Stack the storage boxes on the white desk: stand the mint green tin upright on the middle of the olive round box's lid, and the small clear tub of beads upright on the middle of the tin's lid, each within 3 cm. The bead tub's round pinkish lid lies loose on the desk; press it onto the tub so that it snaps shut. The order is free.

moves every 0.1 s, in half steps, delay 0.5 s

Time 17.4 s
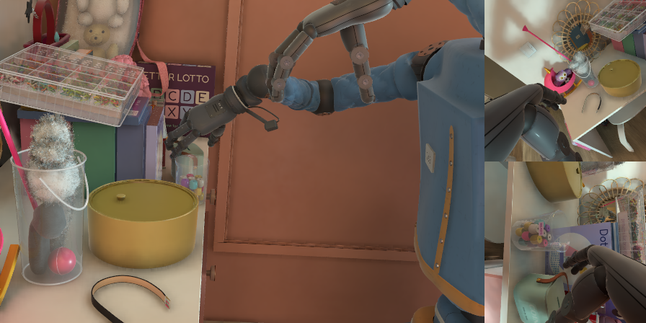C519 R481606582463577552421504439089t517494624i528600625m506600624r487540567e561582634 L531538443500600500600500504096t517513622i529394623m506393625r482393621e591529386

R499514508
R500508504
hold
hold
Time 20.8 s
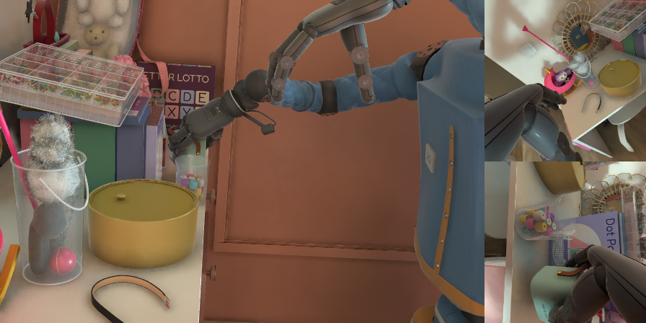C519 R480605586463577552421503439057t516509623i527584625m506581624r487541558e563581636 L531538443500600500600500504096t517513622i529394623m506393625r482393621e591529386

R516456483500494500500
R523434472500492500500e480474494
R529420465500492500500e475468490
R532410461500492500500
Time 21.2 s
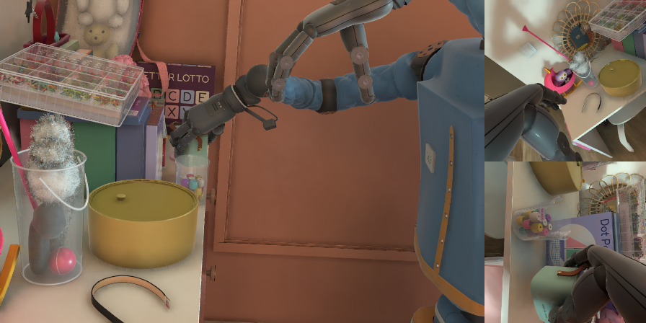C519 R481604586463577552421503439057t516509623i527584625m506581624r487542557e562581636 L531538443500600500600500504096t517513622i529394623m506393625r482393621e591529386

R532408461500490500500
R530410457500490500500
R529414450500490500500
R520424438500488500500
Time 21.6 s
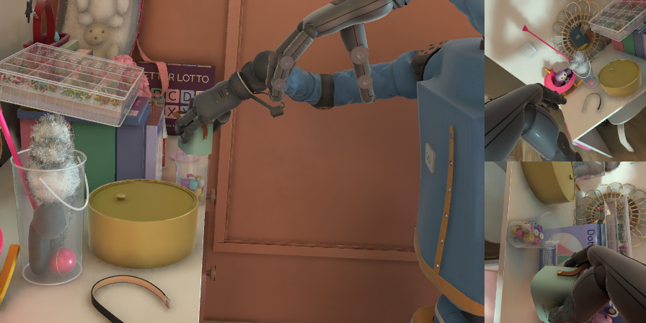C519 R485592581461577550424503435057t517509623i527584625m506581624r487542557e559576636 L531538443500600500600500504096t517513622i529394623m506393625r482393621e591529386

R509440423500486500500
R496468411500486500500
R485492406500488500500
R474512407500488500500t503522498m500491499r500501499
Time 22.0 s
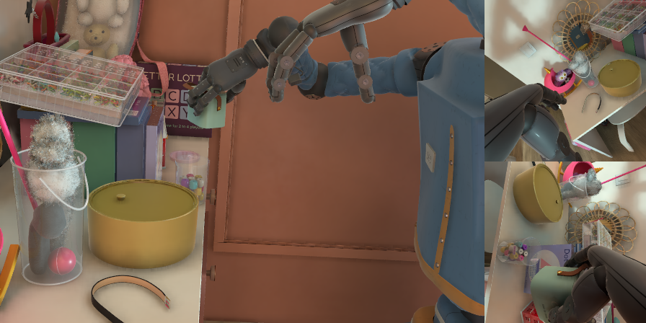C519 R491573571457577547429503430057t517509623i527584625m506581624r487542557e551569629 L531538443500600500600500504096t517513622i529394623m506393625r482393621e591529386

R470524409500488502500
R468530411500490502500
R468532413498490502500e484506436
R468532413498490502500e488504437
